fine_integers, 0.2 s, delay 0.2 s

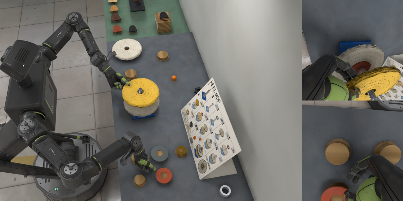R 563 -406 841, 68 -49 -54, -44 32 -84, 21, tips 15 29 124, 24 65 125, 6 65 125, -10 40 66, -21 39 60. L 506 49 960, 70 -71 3, -1 4 100, 11, tips 14 -34 124, 24 -59 125, 6 -59 125, -10 -43 56, -22 -41 51. Base. Camera 498 -975 2182, 7 59 -80, 99 -15 -2
56252,-40551,84054,-11001,21695,-11748,2128,1505,2866,12409,2404,6492,12537,600,6497,12507,-989,4037,6598,-2124,3901,5960,50550,4872,96028,14473,6099,5957,1057,1441,-3356,12404,2381,-5910,12451,564,-5916,12526,-968,-4327,5570,-2196,-4149,5095,0,0,0

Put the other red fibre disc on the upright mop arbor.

58991,-41770,83180,-10993,21697,-11750,2145,1451,2863,12430,2404,6510,12541,598,6514,12513,-992,4031,6517,-2093,3906,5969,50589,4935,94124,14413,6054,5998,0,1658,-5652,11504,2196,-5081,12150,541,-5068,12140,-977,-4349,5555,-2164,-4150,5095,15,-7,0
